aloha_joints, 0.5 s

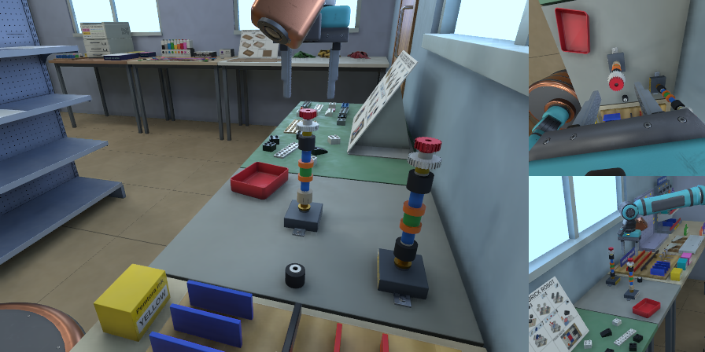R joints -35 11 85 0 84 120, 647 405 255, 0 0 -100, 100 8 0, 60. Camera 725 -127 351, -26 87 -43, 96 28 -2
[-0.606, 0.194, 1.483, -0.003, 1.460, 2.100, 0.55]

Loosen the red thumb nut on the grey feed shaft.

[-0.603, 0.196, 1.480, 0.002, 1.464, 2.934, 0.55]
